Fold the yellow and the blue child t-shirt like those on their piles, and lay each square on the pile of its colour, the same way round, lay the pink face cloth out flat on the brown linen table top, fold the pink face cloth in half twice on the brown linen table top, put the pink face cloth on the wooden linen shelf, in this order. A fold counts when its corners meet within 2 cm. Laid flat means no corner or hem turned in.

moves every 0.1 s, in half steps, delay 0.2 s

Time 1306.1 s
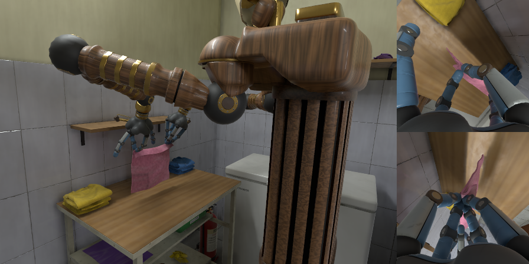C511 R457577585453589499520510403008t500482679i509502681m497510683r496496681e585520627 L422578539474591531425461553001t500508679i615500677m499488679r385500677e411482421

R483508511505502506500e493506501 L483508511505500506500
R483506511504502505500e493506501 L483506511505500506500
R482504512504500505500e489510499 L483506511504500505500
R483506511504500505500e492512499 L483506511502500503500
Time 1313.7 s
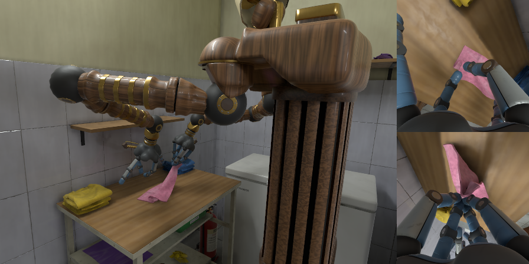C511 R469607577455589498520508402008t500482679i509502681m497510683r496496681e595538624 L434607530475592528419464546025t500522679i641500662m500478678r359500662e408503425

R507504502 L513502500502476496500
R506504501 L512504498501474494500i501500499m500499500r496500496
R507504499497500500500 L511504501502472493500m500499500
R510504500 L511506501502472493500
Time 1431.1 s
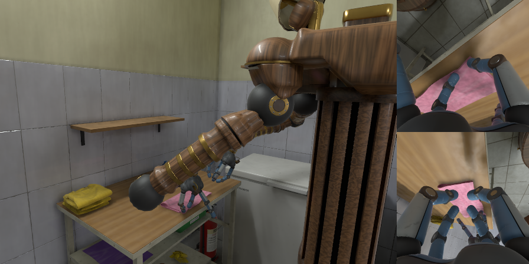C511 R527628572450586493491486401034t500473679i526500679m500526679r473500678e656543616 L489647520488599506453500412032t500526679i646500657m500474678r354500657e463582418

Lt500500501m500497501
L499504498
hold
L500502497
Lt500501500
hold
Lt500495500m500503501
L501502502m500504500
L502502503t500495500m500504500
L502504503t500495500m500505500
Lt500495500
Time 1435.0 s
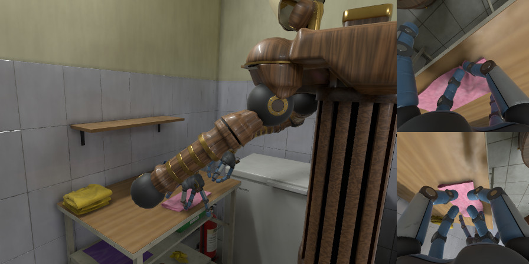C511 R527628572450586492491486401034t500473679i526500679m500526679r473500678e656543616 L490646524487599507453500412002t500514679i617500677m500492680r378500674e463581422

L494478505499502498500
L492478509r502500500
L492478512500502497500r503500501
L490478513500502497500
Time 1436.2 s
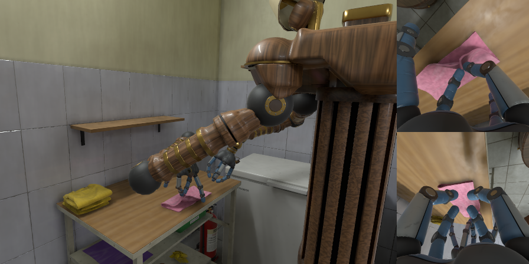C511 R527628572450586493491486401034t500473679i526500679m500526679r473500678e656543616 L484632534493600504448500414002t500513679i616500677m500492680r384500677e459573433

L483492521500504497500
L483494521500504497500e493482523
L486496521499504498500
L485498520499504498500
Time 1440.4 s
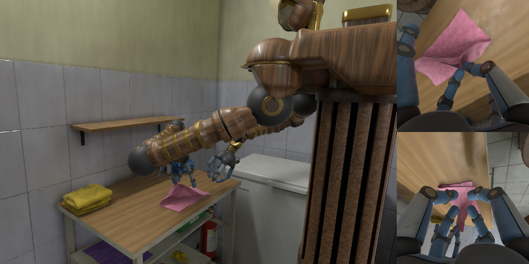C511 R527628572450586492491486401034t500473679i526500679m500526679r473500678e656543616 L474621545500600500442500418002t500513679i616500677m500492680r384500677e455564443

L502508496
L501510494
L502514493501500502500
L504514492
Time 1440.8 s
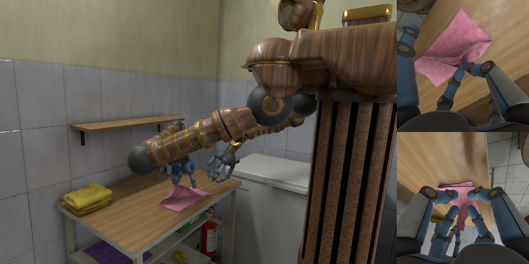C511 R527628572450586492491486401034t500473679i526500679m500526679r473500678e656543616 L474623544500600500442500418002t500513679i616500677m500492680r384500677e455564442

L505514491
L504516489503498500500
L504516489
L506514488501498502500
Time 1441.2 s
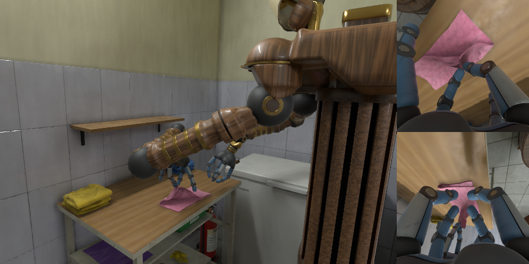C511 R527628572450586492491486401034t500473679i526500679m500526679r473500678e656543616 L475627543499600501443500418002t500513679i616500677m500492680r384500677e456566440

L507514487501498504500
L508516484502498503500
L508516484502498503500
L509514483502498503500
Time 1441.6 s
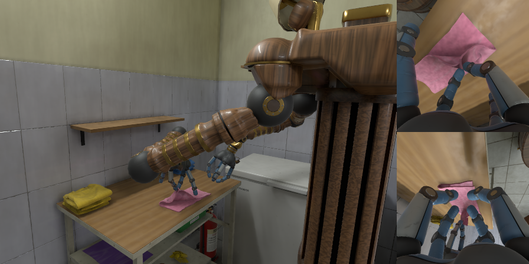C511 R527628572450586492491486401034t500473679i526500679m500526679r473500678e656543616 L476630541498600502444500417002t500513679i616500677m500492680r384500677e457569437

L511514481502498503500
L508514481502498503500
L508514481501498502500
L508514481502496503500
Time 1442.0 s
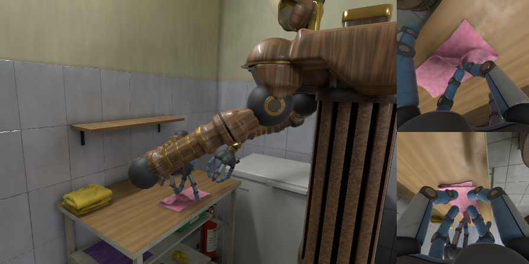C511 R527628572450586492491486401034t500473679i526500679m500526679r473500678e656543616 L478634537495600504445500416002t500513679i616500677m500492680r384500677e458572433

L509514483
L508514481501498504500
L511512481501498504500e502504486
L509510483502496503500e502504486
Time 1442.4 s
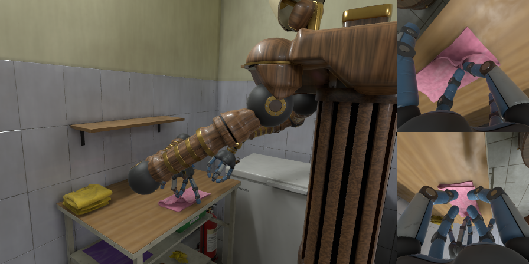C511 R527628572450586492491486401034t500473679i526500679m500526679r473500678e656543616 L480637534493600505447500415002t500513679i616500677m500492680r384500677e459575429

L506510482502496503500
L508510484
L509510485501498502500
L509508485501496502500
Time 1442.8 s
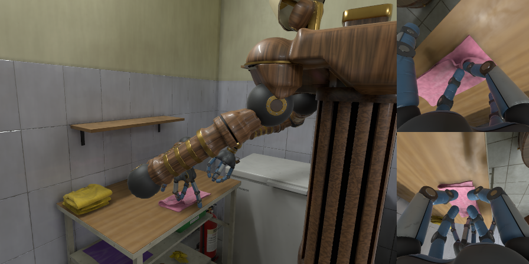C511 R527628572450586492491486401034t500473679i526500679m500526679r473500678e656543616 L481640530490599506449500414002t500513679i616500677m500492680r384500677e460577426

L507506487501496502500
L506504488501496502500
L506504488
L504502492
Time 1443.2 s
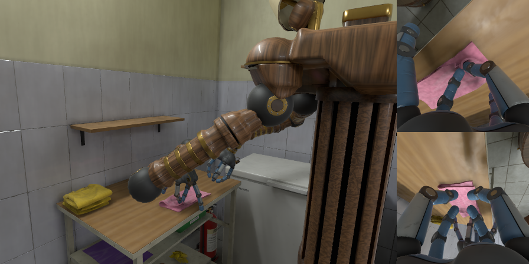C511 R527628572450586492491486401034t500473679i526500679m500526679r473500678e656543616 L483641528489599507451501413002t500513679i616500677m500492680r384500677e461578423

L502500496
hold
hold
R495498494502498499500
R488498492500496497500 L502500496
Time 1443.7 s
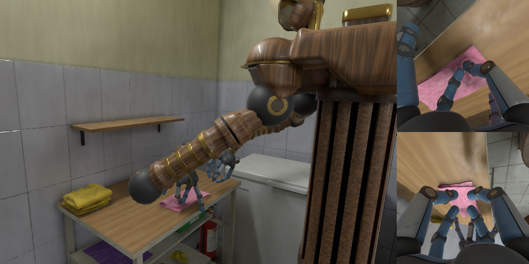C511 R527628572450586492491486401034t500473679i526500679m500526679r473500678e656543616 L483642527489599507452500413002t500513679i616500677m500492680r384500677e461579423

R485500491498494494500 L502502496
R484502492498492494500 L503502495
R481502489498492494500 L505500496500498503500
R480504488498492494500 L505500496
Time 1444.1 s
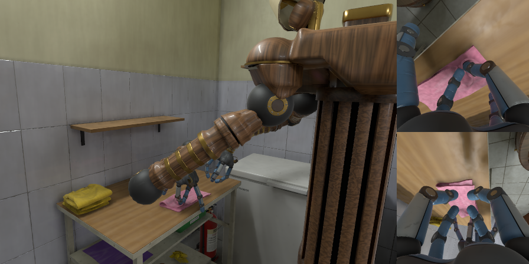C511 R524628571453588490495485401034t500473679i526500679m500526679r473500678e649541618 L484643527489599507452500412002t500513679i616500677m500492680r384500677e462579423

R480506488498490494500 L505502496
R479506486498490491500 L503502495
R479508486498490491500 L503502495
R478512485497490492500 L503502495
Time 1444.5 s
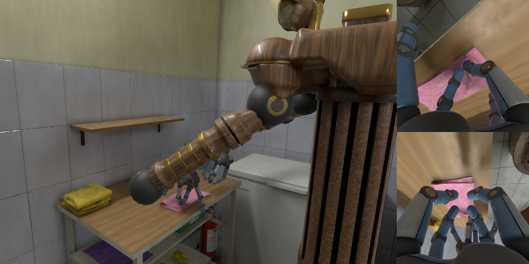C511 R520630568459590485500484401034t500473679i526500679m500526679r473500678e639538621 L485643527487599506452500412002t500513679i616500677m500492680r384500677e462580423

R478514485497490492500 L505502496
R478514485498488491500 L505504496
R478514485498488491500
R478514485497490492500 L502502496
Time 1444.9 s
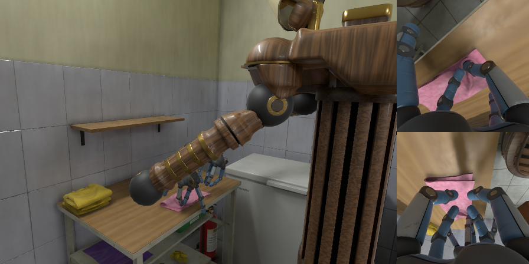C511 R515633565466592480508481402034t500473679i526500679m500526679r473500678e627536623 L485644526487599506452500412002t500513679i616500677m500492680r384500677e462580423

R479516483497490492500 L502504496
R479516483498490491500
R479518483499492493500e446504497 L502502499
R479522483498492494500e451506496 L502504499
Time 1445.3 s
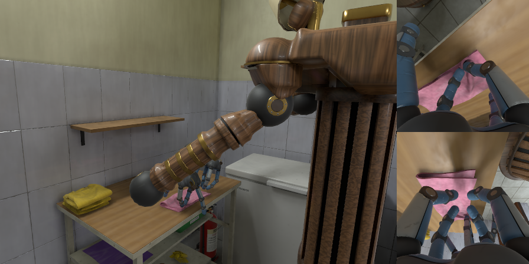C511 R510637562474593475514478403034t500473679i526500679m500526679r473500678e616536623 L486645526487599506452500412002t500513679i616500677m500492680r384500677e463581422

R484522487498492494500 L503504498
R491522492499494496500 L502502496
R498520494 L500502497
R502518496 L502502499
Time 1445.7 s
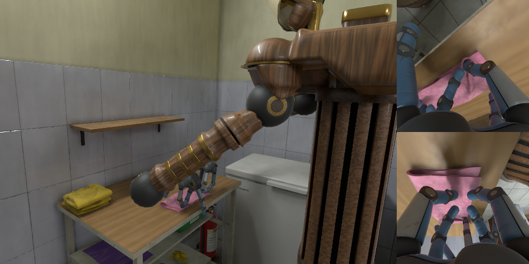C511 R507642560480594473518476405034t500473679i526500679m500526679r473500678e608538622 L486646526487599506452500412002t500513679i616500677m500492680r384500677e463581422

R500510497
hold
hold
R502500499
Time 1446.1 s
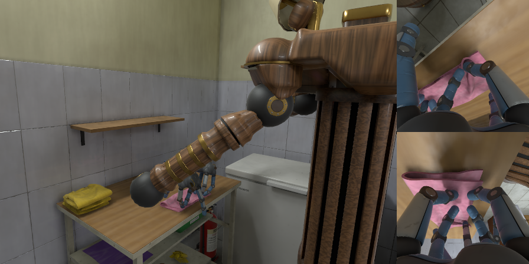C511 R507645559480594473519476405033t500473679i526500678m500526679r473500678e607540621 L486646526487599506452500412002t500513679i616500677m500492680r384500677e463581422

Ri501500501
L500504497
L499506498
hold
R503502500
R504502502
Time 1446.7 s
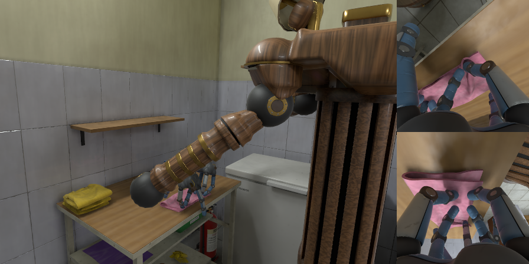C511 R507645560480594473519476405033t500474679i526500679m500526679r473500678e608540621 L486646526487599507452500412002t500513679i616500677m500492680r384500677e463581422

R505500503i502499501
R507500505
R505500506i503499501
R504500505t500498500
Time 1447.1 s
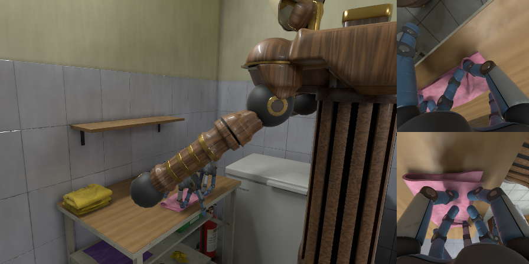C511 R507645560480594473518476405033t500474679i526501679m500526679r473500678e609539622 L486646526487599507452500412002t500513679i616500677m500492680r384500677e463581422

R504500505
R505500503i503498501
R505500503t500498501
Ri504498501
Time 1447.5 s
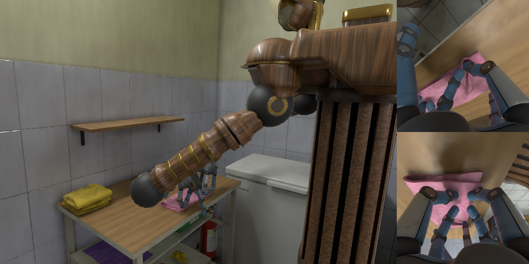C511 R508645561480594473519476405033t500474678i526501679m500526679r473500678e610539622 L486646526487599507452500412002t500513679i616500677m500492680r384500677e463581422

hold
hold
Rt500498501 L499504496511500494500
R500502500t500498502i504498502 L498502494520500487500
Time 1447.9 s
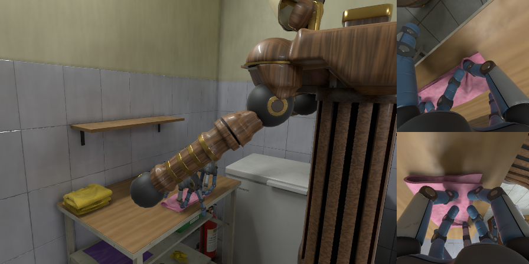C511 R508645562480594473519476405033t500474678i526500678m500526679r473500678e610539622 L486646526487599507452500412002t500513679i616500677m500492680r384500677e463581422

L497502492522500483500
Rt500497502 L498502494522500483500
L498500494522500485500
L499500496520500487500
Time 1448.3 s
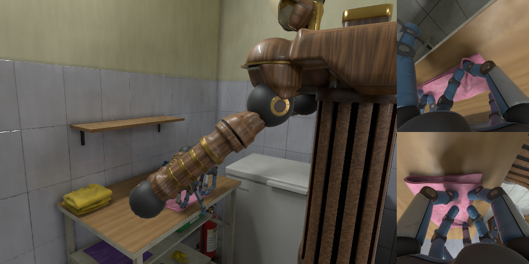C511 R508645562480594473518476405033t500474679i527500679m500526679r473500678e610539622 L485646526498598522453518413002t500513679i616500677m500492680r384500677e466585409

L499500496517500489500e516508456
R502502499 L499502496513500490500
R503502500 L500502497
Rt500496501 L502500499503500498500
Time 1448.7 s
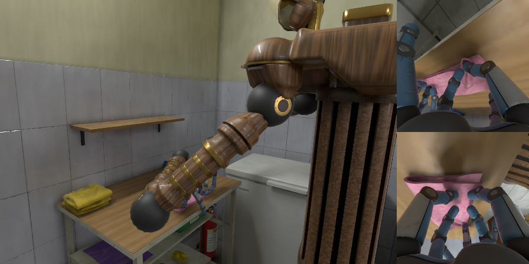C511 R508645562480594473518476405033t500474679i527500679m500526679r473500678e610539622 L485646525506594533455532416002t500513679i616500677m500491680r384500677e470587399

R502502503
R505502506
R507502505
R507502505
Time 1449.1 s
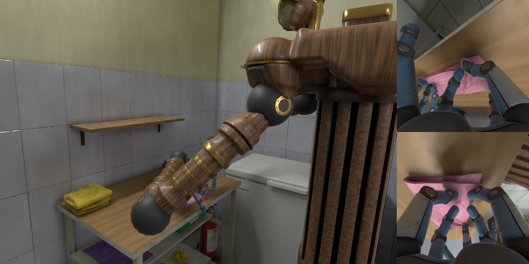C511 R509645563480594473518476405034t500473679i527500679m500526679r473500678e611539622 L485646525507594534456534417002t500512679i616500677m500491680r384500677e470588398

R507502505
R505502506
R504502505
R505502503i503499502
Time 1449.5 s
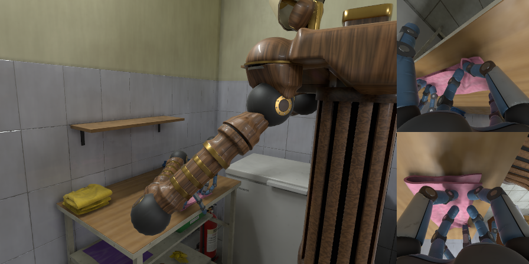C511 R510645564480594473519476405034t500473679i527500679m500526679r473500678e612539622 L485646525507594534456534417002t500512679i616500677m500491680r384500677e470588398

hold
hold
hold
Ri505498501 L502506499
L502508499
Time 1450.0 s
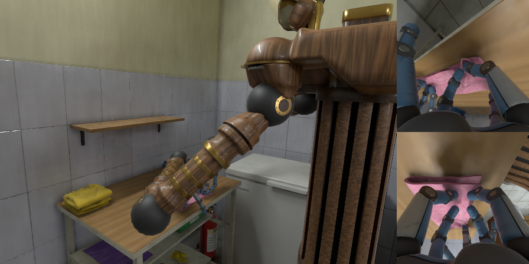C511 R510645564480594473519476405034t500473679i526500679m500526679r473500678e613539622 L485646525507594534456534417002t500512679i616500677m500491680r384500677e470588398

R501504502 L500508497
Ri505498502
hold
R504502502
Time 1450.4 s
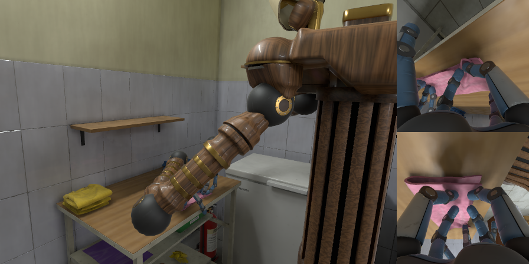C511 R510645564480594473519476405033t500474678i526500678m500526679r473500678e613539622 L485646525507594535456534417001t500511679i616500677m500491681r384500677e471588398

R505502503
R505502506
R506502508t500496502
R506502508
R508502507i505497502
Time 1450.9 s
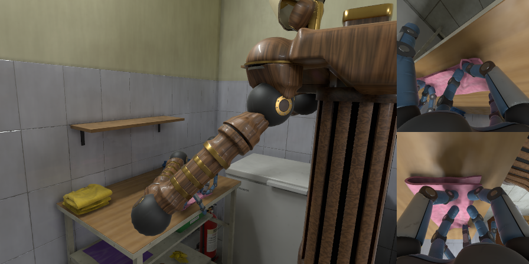C511 R511645565480594473519476405033t500474678i526501678m500526679r473500678e613539622 L485646525507594535456534417001t500511678i616500677m500491681r384500677e471588398

R508502507i505497502
R505502506t500496502i505497503
R504502505
hold
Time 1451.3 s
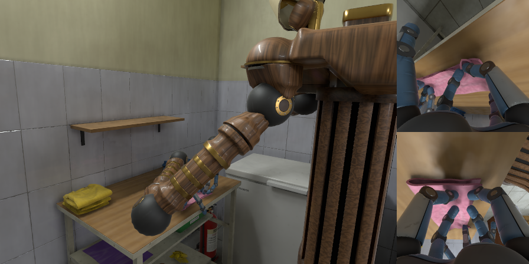C511 R512645566480594473519476405033t500474679i527500679m500526679r473500678e615538622 L485646525507594535456534417001t500511678i616500677m500490681r384500677e471588398

hold
Ri506497502
hold
R502504503
R504504505
R505504506t500495502
R505506506i507496502
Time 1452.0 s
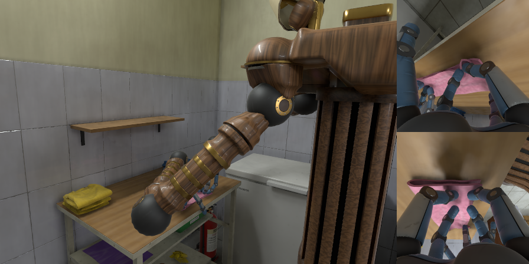C511 R512645567480594472519476405033t500474679i526501679m500526679r473500678e615538622 L485646525507594535456534417001t500511678i616500677m500490681r384500677e471588398

R505504509
R505504509
R505504509e496496501
Ri507495503
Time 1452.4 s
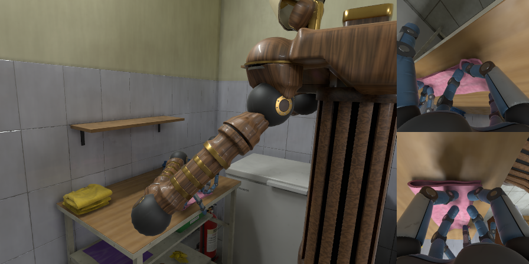C511 R512645568480594472519476405033t500474679i526501678m500526679r473500678e616538622 L485646525507594535456534417001t500510678i616500677m501490681r384500677e471588398

Rt500494502
hold
Rt500493503i508494503
L500504500498500501500
R501504502 L501502502489500506500t500499498i508500496m499510493r493500496
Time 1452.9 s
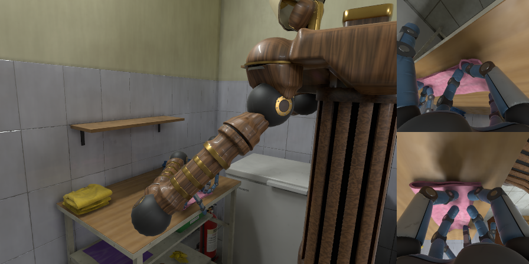C511 R512645568480594472519476405033t500474678i526501679m500526679r473500678e616537623 L485646525507594535456534417001t500510678i616500677m501490681r384500677e471588398

R500504500 L502500503480500513500t500508500i521500488m499496497r483500491
R500506500 L502498503477502516500t500514501i521500487m499486499r477500486
R499506498i508495503 L500498503478504517500t500515502i516500489m499485499r480500487
L498498501480506516500t500513502i512500490m500486500r485500489
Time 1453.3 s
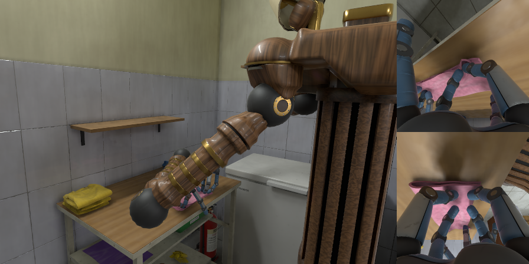C511 R512645568480594473518476405033t500473679i527500679m500526679r473500678e615537623 L486646526500597523453521414009t500515677i632500668m500487678r369500669e466585407

L499498498481508515500t500510502i510500492m500494500r491500493
L498500497484508512500t500508502
L496502495487508510500t500504501
L495502494494508505500t500496499i498500502m500505498r501500501
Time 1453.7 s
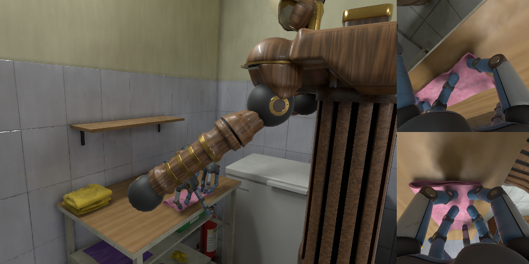C511 R512645568480594473518476405034t500473679i527499679m500526679r473500678e615537623 L485646525490599510447503415034t500527678i646500658m500474679r354500658e462580419

Rt500494502i507496503 L495500494498510501500t500491497i494500505m500510495r505500504
L495500494500510500500t500491497i492500506m500512494r509500508
L495500494500508500500i492500506r508500507
L493500495500506500500t500497499i492500506r508500506
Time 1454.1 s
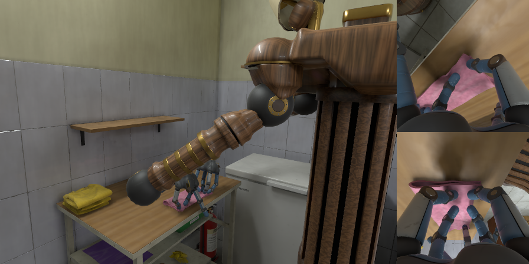C511 R512645568480594473518476405034t500473679i527499679m500526679r473500678e615537623 L484646524489599508441500419020t500521676i641500662m500482675r359500662e461578420

L495500497500506500500i492500506m500502500r508500506
Rt500495502 L498500497500506500500i492500505m500500501r507500505
Ri507497503 Lt500501501i492500505m500499502
L500498497500502500500t500502502i492500505m500497502
